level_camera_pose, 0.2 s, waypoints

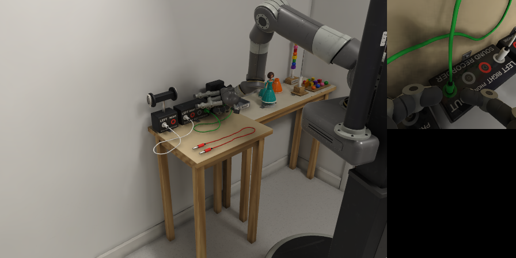R 65 651 1423, -75 62 25, -65 -59 -48, 24, tips 0 -25 157, 30 122 159, 0 23 160, -30 122 160. Camera 703, -2 47 88, 100 4 0
R516663606425562525435441452024t500500500i500500500m500500500r500500500

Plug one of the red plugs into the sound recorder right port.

R519659601426564522436444447024i500503497m500500501r500502498
